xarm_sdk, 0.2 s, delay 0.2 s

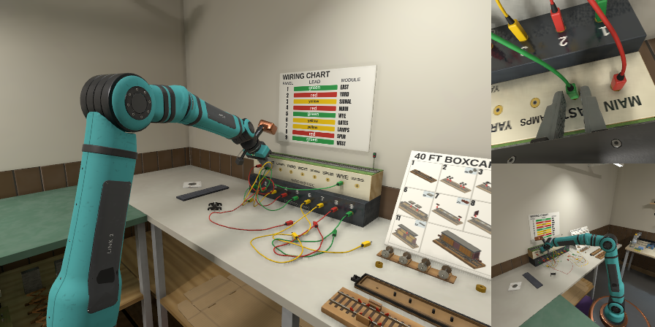R 867 -269 142, 59 -38 -71, 54 84 0, 21. Camera -335 -447 417, 95 22 -21, 22 -97 0
arm.set_servo_cartesian([867.1, -269.2, 142.2, -179.8, 44.5, 147.3])
arm.set_gripper_position(160)

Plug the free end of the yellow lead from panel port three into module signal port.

arm.set_servo_cartesian([837.7, -248.4, 173.0, -180.4, 44.9, 147.0])
arm.set_gripper_position(199)
